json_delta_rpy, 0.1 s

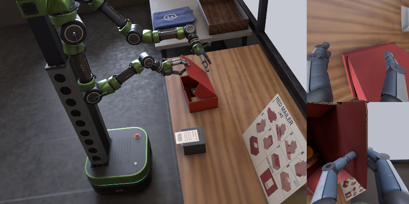R 587 -60 242, 99 15 -9, 9 1 100, 2, tips 0 -13 144, 12 6 146, -12 6 146. L 714 50 139, 40 -38 -83, -14 -92 36, 126, tips 0 75 145, 12 -74 146, -12 -74 147. Base. Camera 544 -1429 1235, -10 74 -67, 99 0 -15

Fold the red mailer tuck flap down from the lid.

{"right": {"position": {"x": -0.3, "y": -0.1, "z": -0.7}, "grip": 0.00}, "left": {"position": {"x": 2.1, "y": -6.8, "z": -0.6}, "rotation": {"roll": -0.7, "pitch": -0.1, "yaw": -1.2}}}
